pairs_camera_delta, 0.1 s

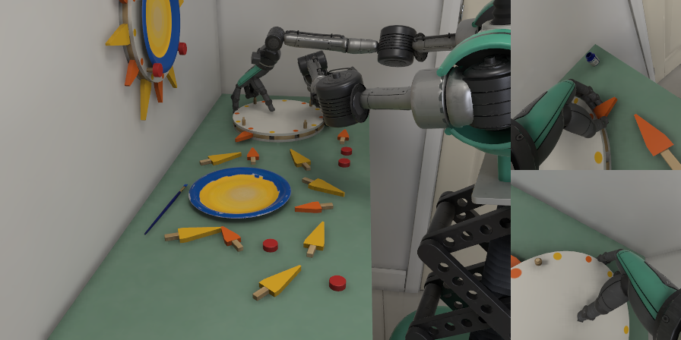R -5 -183 1589, 20 90 38, -88 -1 47, 96, tips 16 -12 123, 24 107 124, 6 107 125, -10 40 66, -21 39 60. L 207 -148 1540, 5 88 46, -36 45 -82, 22, tips 22 -29 124, 25 -66 126, 8 -66 125, -10 -43 56, -22 -42 51. Base. Camera 603, -3 -89 -46

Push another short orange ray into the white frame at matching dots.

R: position x=+2 y=+1 z=+1 rotation rx=-0.1 ry=+0.6 rz=-0.4 grip=-7 thumb thumb_x=+0 thumb_y=+0 thumb_z=+1 index index_x=-2 index_y=-16 index_z=+4 middle middle_x=+0 middle_y=-18 middle_z=+1 ring ring_x=+0 ring_y=+0 ring_z=-1 little little_x=+0 little_y=+0 little_z=+0 | L: position x=-7 y=+1 z=+0 rotation rx=+0.1 ry=-0.8 rz=+0.2 grip=-15 thumb thumb_x=-2 thumb_y=-25 thumb_z=-9 index index_x=-3 index_y=+15 index_z=-5 middle middle_x=-2 middle_y=+12 middle_z=-4 ring ring_x=+0 ring_y=+0 ring_z=+0 little little_x=+1 little_y=+0 little_z=+0 | base forward=+0 left=+0 turn_left=+0.0
